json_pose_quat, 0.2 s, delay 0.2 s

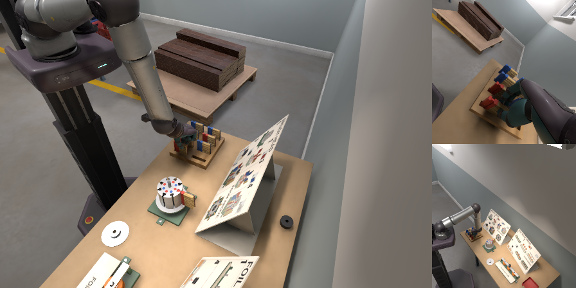R 373 221 923, 0 0 -100, -29 96 0, 7, tips 15 37 124, 23 58 125, 6 58 125, -10 40 62, -21 39 56. Base. Camera 925 -215 1625, -46 54 -71, 74 67 3
{"arm": {"position": [0.373, 0.221, 0.923], "rotation": [0.001, 0.145, -0.989, 0.002], "gripper": 0.007, "thumb": [0.015, 0.037, 0.124], "index": [0.023, 0.058, 0.125], "middle": [0.006, 0.058, 0.125], "ring": [-0.010, 0.040, 0.062], "little": [-0.021, 0.039, 0.056]}, "base": [0.000, 0.000, 0.000]}

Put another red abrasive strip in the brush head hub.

{"arm": {"position": [0.372, 0.221, 0.928], "gripper": 0.000, "thumb": [0.018, 0.058, 0.115], "index": [0.022, 0.046, 0.121], "middle": [0.005, 0.047, 0.120], "ring": [-0.010, 0.041, 0.057], "little": [-0.021, 0.041, 0.053]}}
